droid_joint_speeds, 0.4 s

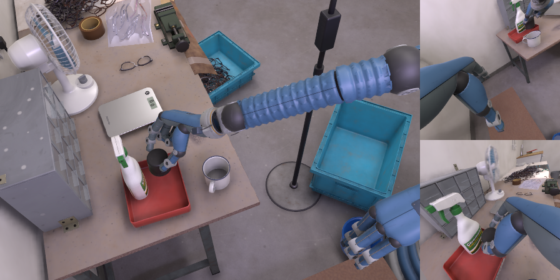R joints 106 3 -27 48 -13 -12 103, 1055 -560 116, 65 16 -74, 24 -97 0, 38, tips 26 30 198, 26 119 199, 11 70 105, -19 66 93. L joints 139 3 54 110 90 53 -76, 595 -76 194, 0 0 -100, -100 0 0, 154, tips 26 17 196, 37 -167 198, 7 -168 200, -22 -169 194. Torso joints 102. Camera 1040 122 1149, -13 -54 -83, -94 34 -8

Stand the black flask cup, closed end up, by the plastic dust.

[0.03, 0.00, 0.01, 0.01, 0.01, -0.02, -0.03, 0.85, 0.000, 0.000, 0.000, 0.000, 0.000, 0.000, 0.000, 0.006, -0.004, 0.000, 0.005, -0.005, 0.00, 0.00, 0.00, 0.00, 0.00, 0.00, 0.00, 0.00, 0.000, 0.000, 0.000, 0.000, 0.000, 0.000, 0.000, 0.000, 0.000, 0.000, 0.000, 0.000, 0.000]
